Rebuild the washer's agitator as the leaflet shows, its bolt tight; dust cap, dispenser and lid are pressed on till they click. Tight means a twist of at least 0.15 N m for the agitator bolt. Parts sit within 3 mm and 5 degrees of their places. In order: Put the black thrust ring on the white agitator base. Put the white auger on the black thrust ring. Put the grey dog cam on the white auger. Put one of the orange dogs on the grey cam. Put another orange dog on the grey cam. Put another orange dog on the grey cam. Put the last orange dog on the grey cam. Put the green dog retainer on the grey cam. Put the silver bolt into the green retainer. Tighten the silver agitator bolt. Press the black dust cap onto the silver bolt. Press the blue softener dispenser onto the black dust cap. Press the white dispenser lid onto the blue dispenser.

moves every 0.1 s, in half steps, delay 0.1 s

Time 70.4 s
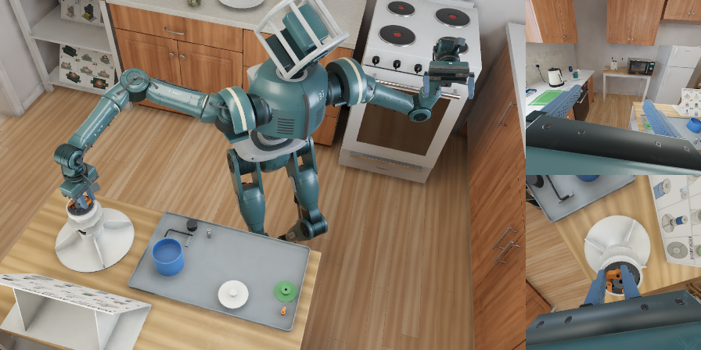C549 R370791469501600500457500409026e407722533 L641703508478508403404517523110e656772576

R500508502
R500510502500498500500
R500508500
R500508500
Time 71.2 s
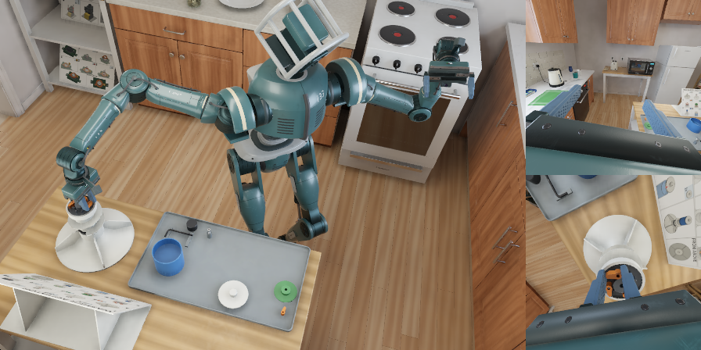C549 R370795469500600500459500409026e406723533 L641703508478508403404517523110e656772576

R500512500
R500512500
R500510500
hold
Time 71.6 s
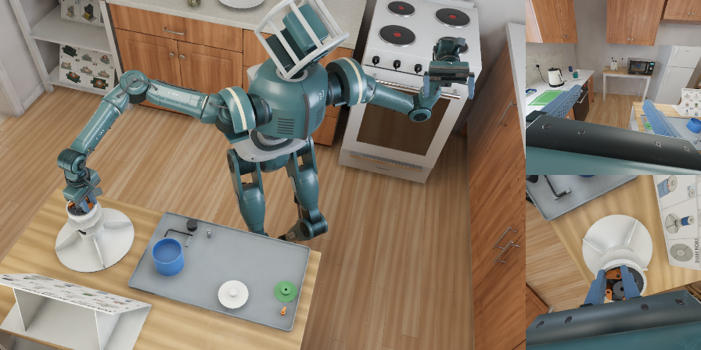C549 R370796469500600499459499409026e406723533 L641703508478508403404517523110e656772576

R498502500500500500500
hold
hold
R500502500
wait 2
R500502500500500500510
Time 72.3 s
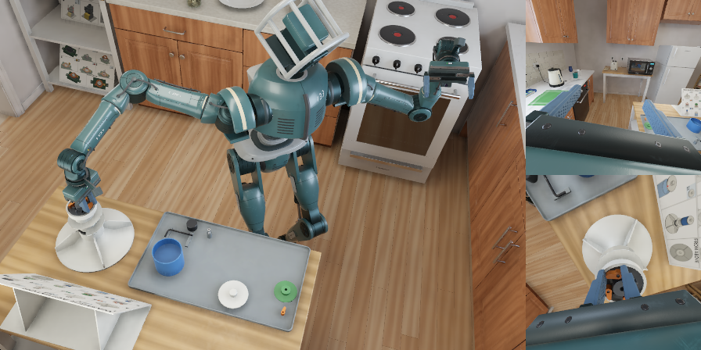C549 R370796469500600499459499409026e406723533 L641703508478508403404517523110e656772576

hold
hold
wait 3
R500500500
R504482497
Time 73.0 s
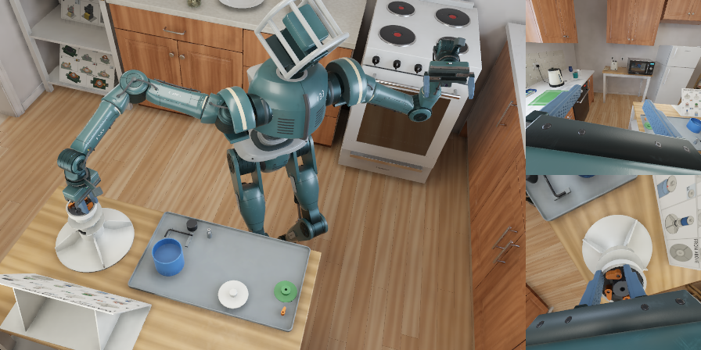C549 R370796469500600499459499409036e406723533 L641703508478508403404517523110e656772576

R515460490
R548466470
R585492449500496500500
R607514436
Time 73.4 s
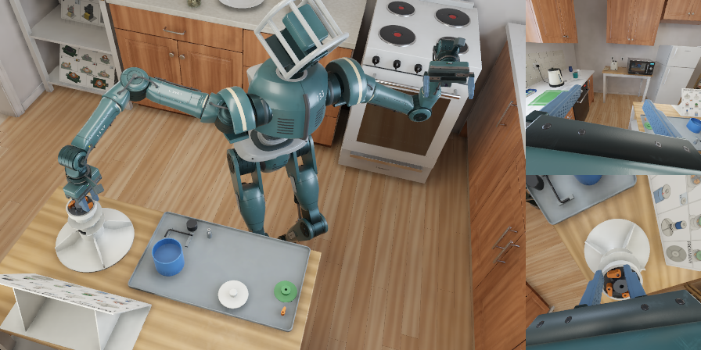C549 R377791465500600499459499409036e407720532 L641703508478508403404517523110e656772576

R614524432500496500500e495506461
R616530435
R615534437500496498500
R615536441
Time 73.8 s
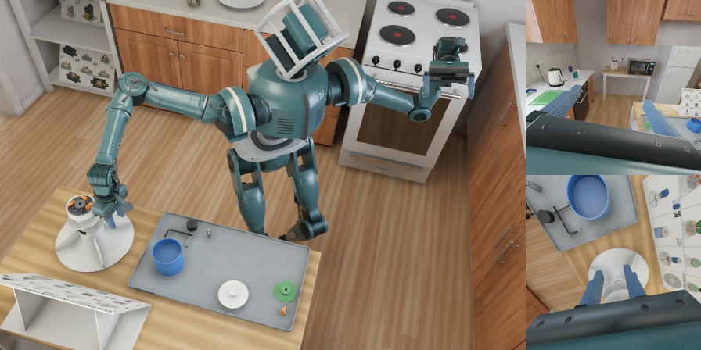C549 R401796452500600500461500408036e406721522 L641703508478508403404517523110e656772576

R615538441500496500500
R619538441
R618540445
R618540447500498498500
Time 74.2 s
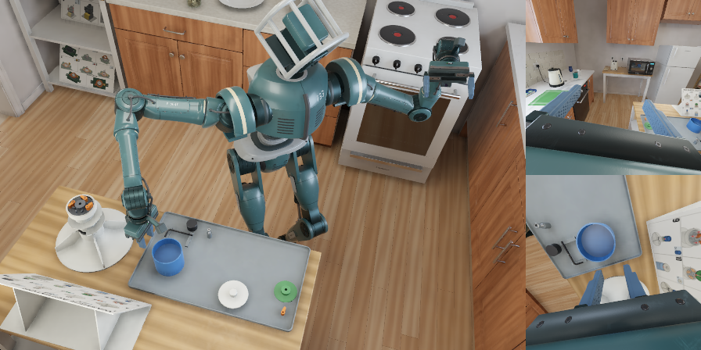C549 R426803439499600500464500407036e407728506 L641703508478508403404517523110e656772576

R618540449
R620540449500496500500
R619540451
R619542453498498500500
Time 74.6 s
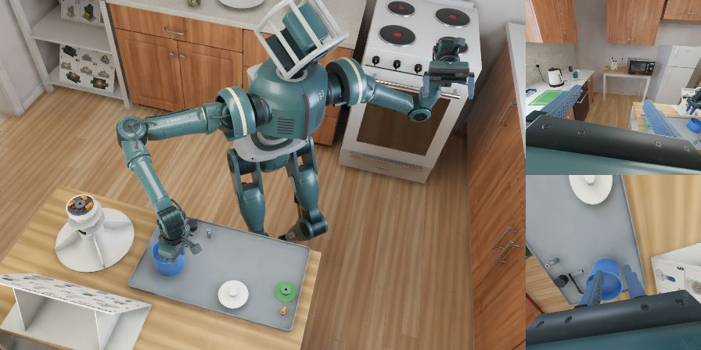C549 R450812428500600501466501406036e412743487 L641703508478508403404517523110e656772576

R621542453498498500500
R621540455e569568420
R623540458500496500500
R624538460
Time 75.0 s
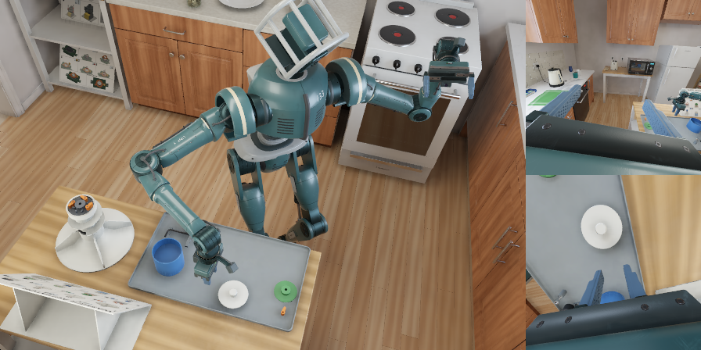C549 R476820419500600500466500406036e427758470 L641703508478508403404517523110e656772576

R624540464500496500500
R624538464
R624538466498498500500
R623536468498496500500
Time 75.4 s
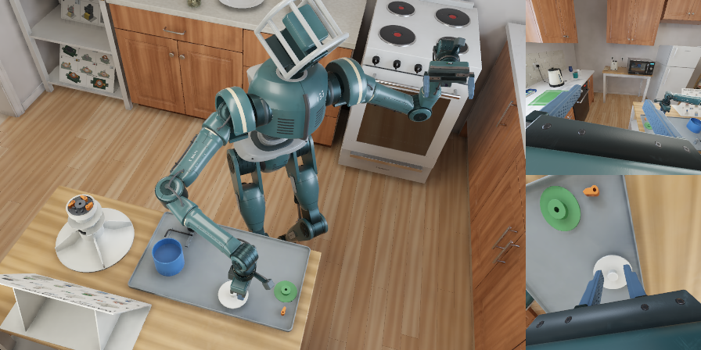C549 R502828411500600501469501405036e448769458 L641703508478508403404517523110e656772576

R619532469
R602526473
R582518478
R548510488
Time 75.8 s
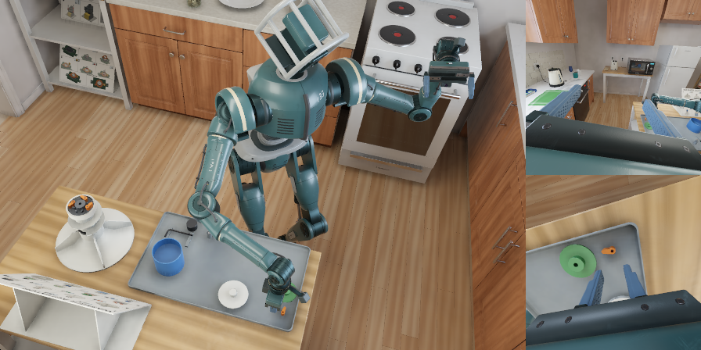C549 R525834405499600501470501405036e471772453 L641703508478508403404517523110e656772576

hold
hold
hold
R500512502
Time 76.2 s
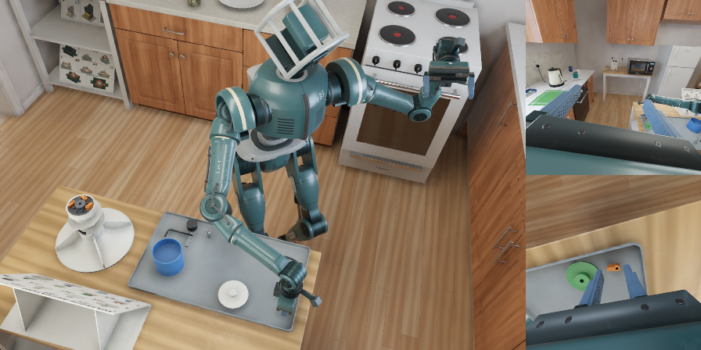C549 R529835404500600500470500405036e473773453 L641703508478508403404517523110e656772576

R500522502500500498500
R497528504
R498524502
R500524502
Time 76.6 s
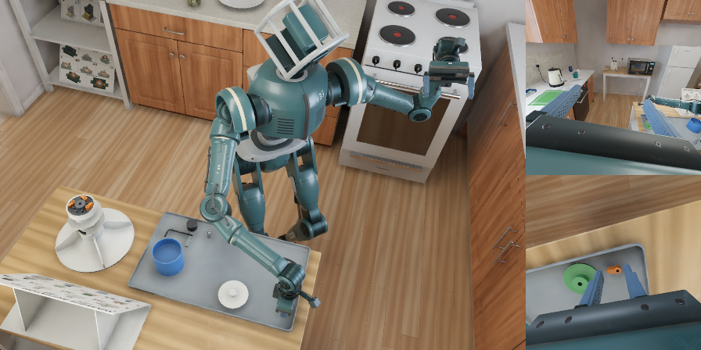C549 R529839404500600501470501405036e473775453 L641703508478508403404517523110e656772576

R500524500
R500516500
hold
hold
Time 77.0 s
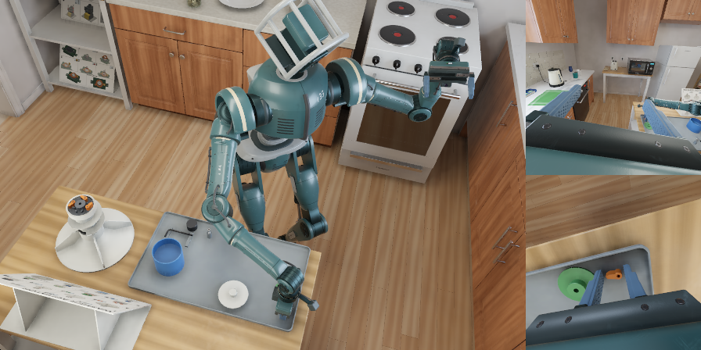C549 R529843404500600501470501405036e474776454 L641703508478508403404517523110e656772576

hold
hold
R500500500500500500484
hold
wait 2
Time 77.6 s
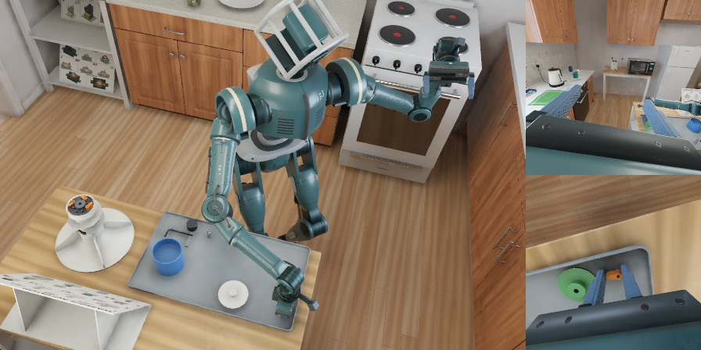C549 R529843404500600501470501405027e474776454 L641703508478508403404517523110e656772576

R498496500
R490476501
R476454499500502500500
R439446500500520500500
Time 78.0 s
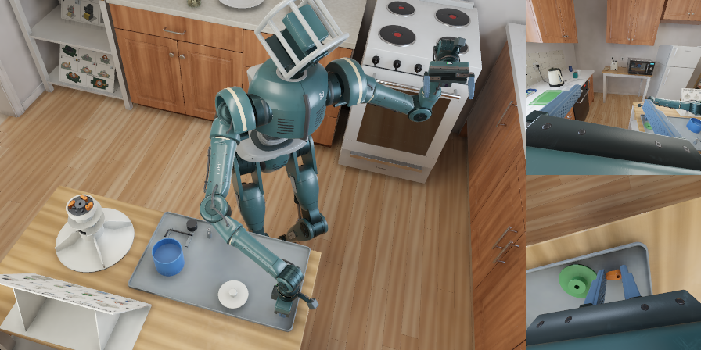C549 R527838404500600500470500405026e471774453 L641703508478508403404517523110e656772576

R405450504500538500500
R382452507500546500500
R378452508502546500500
R377452512502542500500
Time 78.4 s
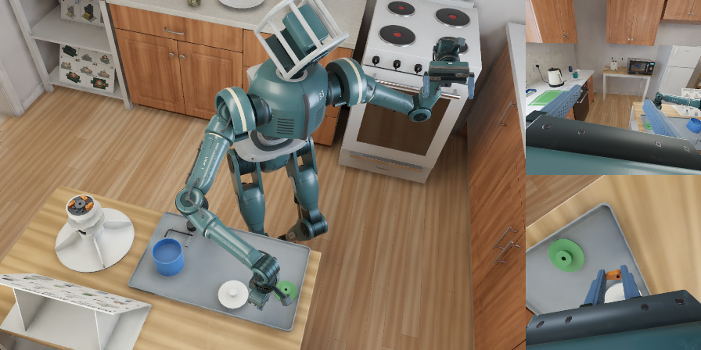C549 R505828405501600500443500418026e450769457 L641703508478508403404517523110e656772576

R377452514502538500500
R377452516500536500500
R378454520502536500500
R378454522502534500500
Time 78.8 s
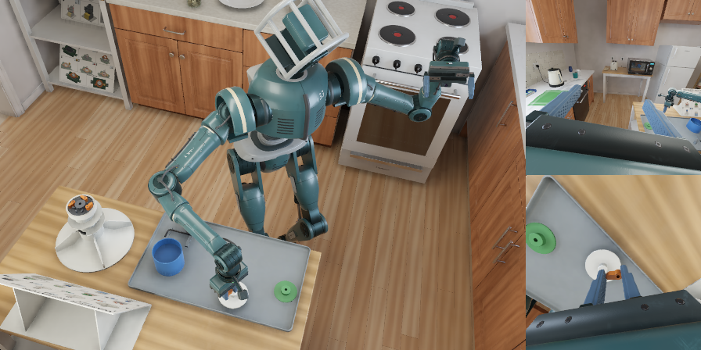C549 R479818409501600500423501436026e430760467 L641703508478508403404517523110e656772576

R378454524502532500500
R377456528500532500500
R379456530500532500500
R381456533500532502500
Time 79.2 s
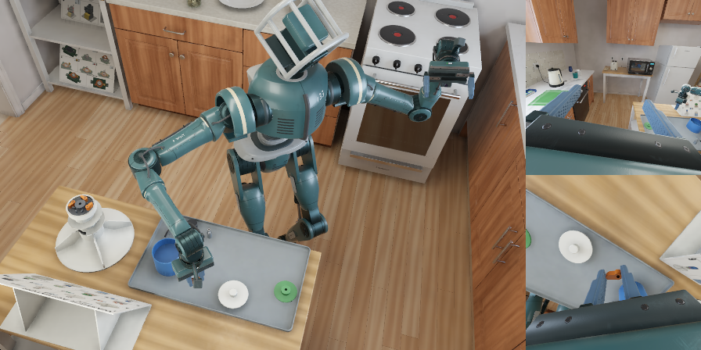C549 R453809415501600500410501456026e416749481 L641703508478508403404517523110e656772576

R380458537502532502500
R382460541502530500500
R381460545500530500500
R381460547500532500500
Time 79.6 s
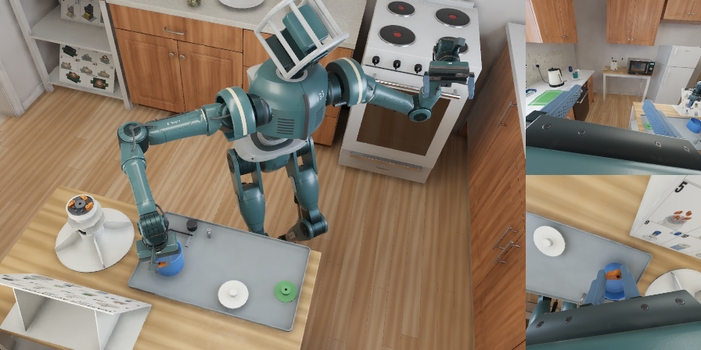C549 R428800423501600500403501478026e409736495 L641703508478508403404517523110e656772576

R381462549500532500500e483458564
R384466553500532500500
R383468557502534502500
R383470559502534502500
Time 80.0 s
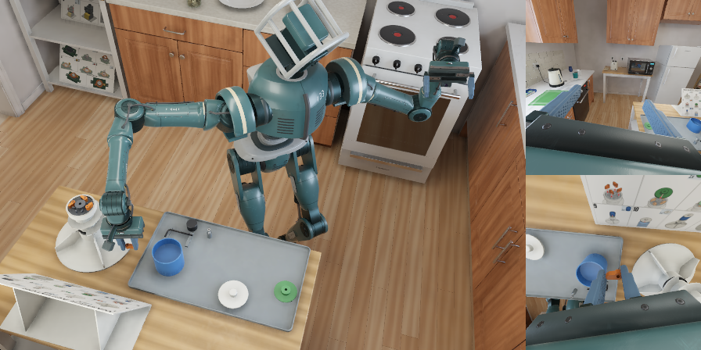C549 R403793434501600500400501502026e406727509 L641703508478508403404517523110e656772576

R387474562500534500500
R386478568500538500500
R388482570500540502500e499488536
R394490571502536502500e498500530
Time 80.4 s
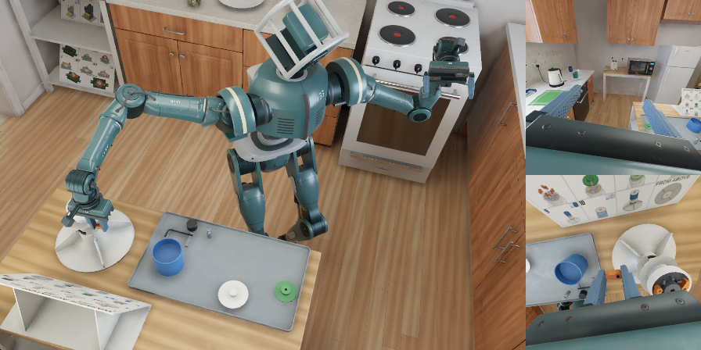C549 R379788448501600499404501529026e406723518 L641703508478508403404517523110e656772576

R400498570502530502500
R415506559500520502500
R437512546
R466518526
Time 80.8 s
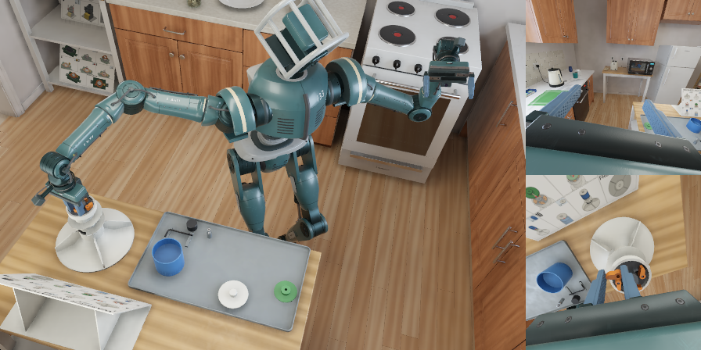C549 R362789461501600499410501543026e405724521 L641703508478508403404517523110e656772576

R489522509
R500516498
hold
hold
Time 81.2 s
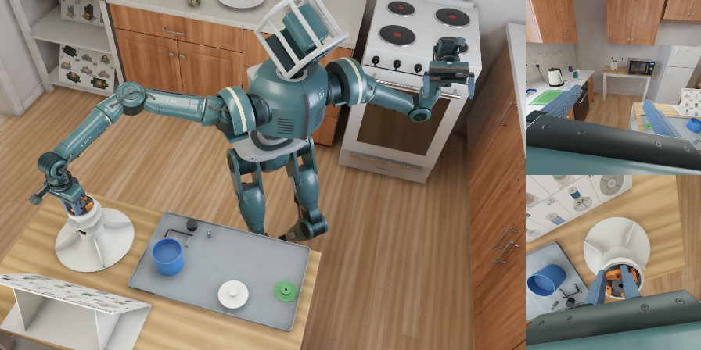C549 R360792462501600499410501543026e405725521 L641703508478508403404517523110e656772576

hold
R502500500
R506500503500502498500
R507500505
R504504503
R502508500
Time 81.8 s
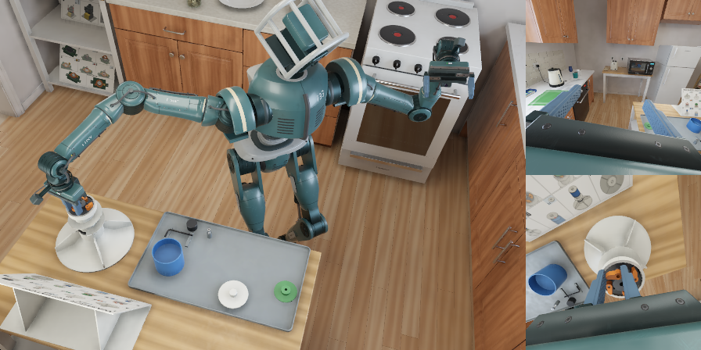C549 R361792462501600500410501543026e405725522 L641703508478508403404517523110e656772576

R500510500
R500510500
R500512500
R500514500
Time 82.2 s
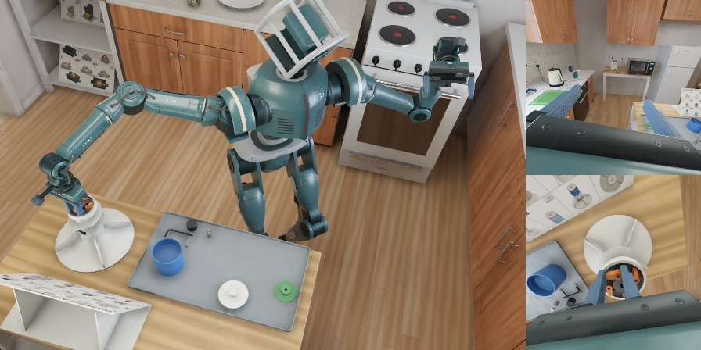C549 R362794462501600500410501543026e405725522 L641703508478508403404517523110e656772576

R500512500
R500512500
R500510500
R500500500
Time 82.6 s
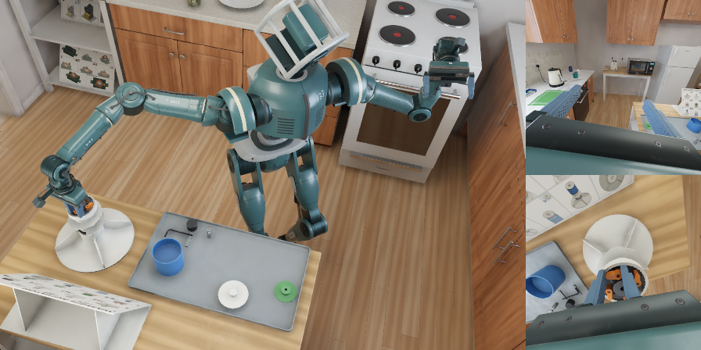C549 R362796462501600499410501543026e405726521 L641703508478508403404517523110e656772576

hold
hold
hold
hold
hold
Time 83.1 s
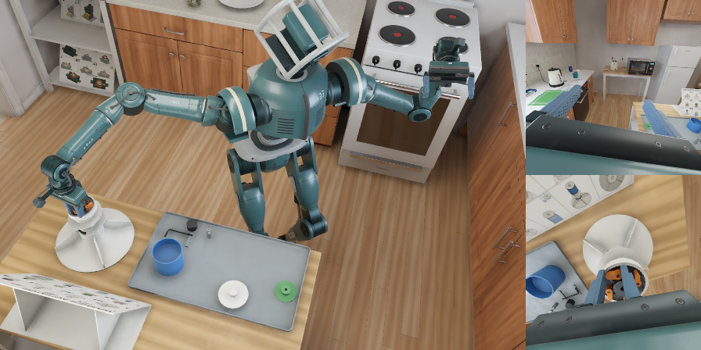C549 R362796462501600499410501543026e405726521 L641703508478508403404517523110e656772576

R500500500500500500510
hold
hold
hold
hold
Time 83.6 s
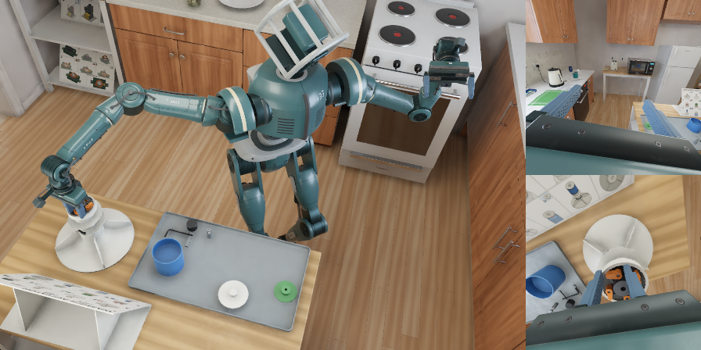C549 R362796462501600499410501543036e405726521 L641703508478508403404517523110e656772576

hold
R500498500
R504476499
R513454494500498502500
R547458478494482503500
R586478459485464506500
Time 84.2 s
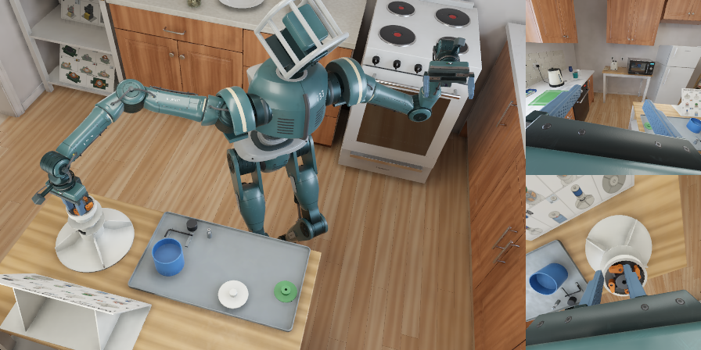C549 R366790460500600498408501539036e406722524 L641703508478508403404517523110e656772576

R611502450479454505500
R619516451479454503500e501502536
R621526453480458501500
R623532454482462500500
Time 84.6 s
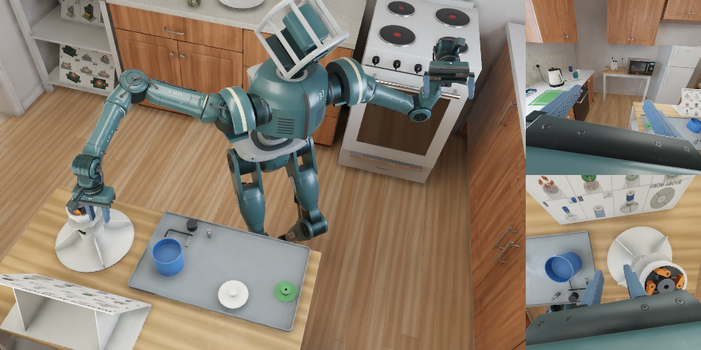C549 R390792450499599483400500508036e406721531 L641703508478508403404517523110e656772576

R623536458484466498500
R622538460484468498500
R622540464484468496500e493522479
R624540466484470496500
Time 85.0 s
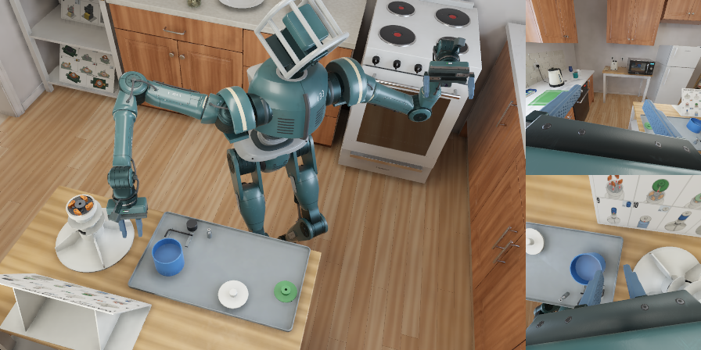C549 R415799442505596472401500483036e406723528 L641703508478508403404517523110e656772576

R624540466486472496500
R623542470487472494500
R625542472487470494500
R624542474489470494500
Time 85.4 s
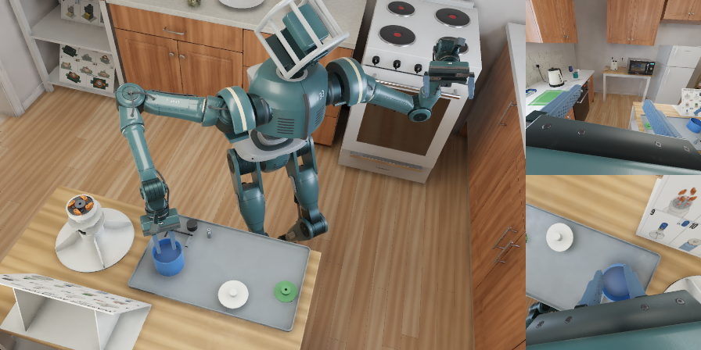C549 R441808435514592465407500463036e405727518 L641703508478508403404517523110e656772576

R624542476489472494500
R624542478489472492500
R626542480487472490500
R627540483487472490500
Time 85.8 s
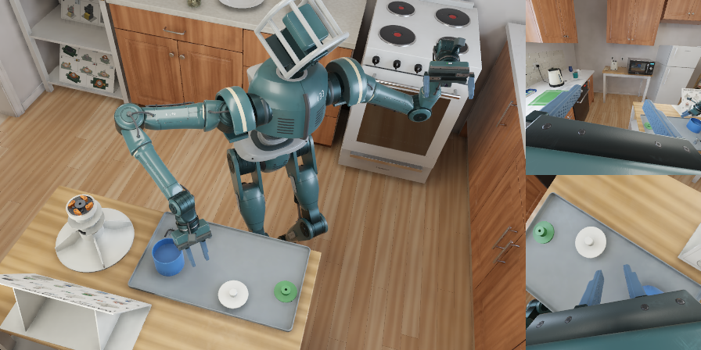C549 R468817430526588461417501445036e407736501 L641703508478508403404517523110e656772576

R627540485489470490500
R627540487489470490500
R627538488489468490500
R629536489487466488500
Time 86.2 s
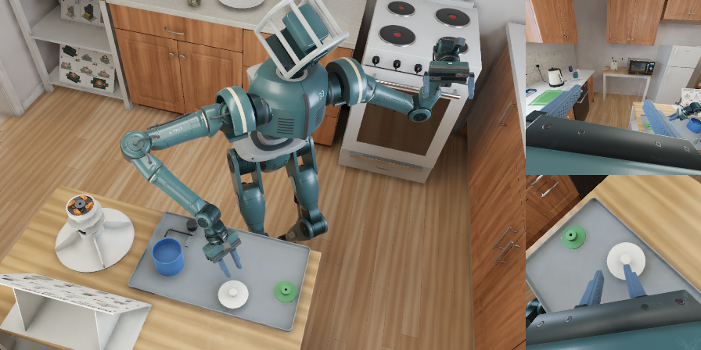C549 R495825427541583462431501428036e414748484 L641703508478508403404517523110e656772576

R624532492490468487500
R620530494491472489500e559550437
R601522495495482493500e555540447
R579514496e550532458
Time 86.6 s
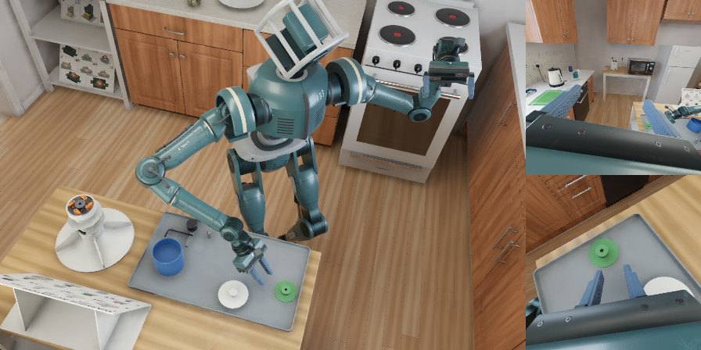C549 R520831426554577466447500415036e426759471 L641703508478508403404517523110e656772576

R542508500
hold
R500500500
hold
R502502498500500500509
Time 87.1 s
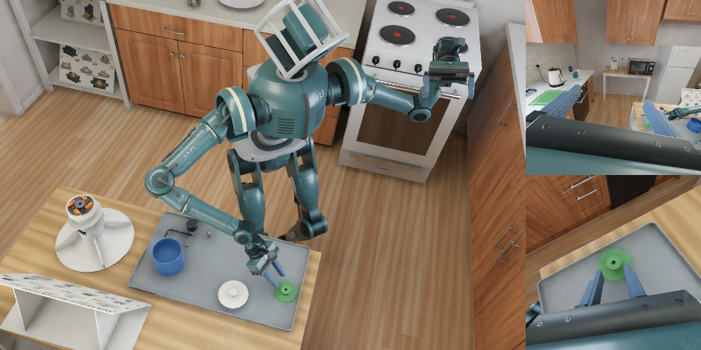C549 R525832426554577466447500415036e430761468 L641703508478508403404517523110e656772576

R509512495
R517522490498500498500
R522528487
R524530485
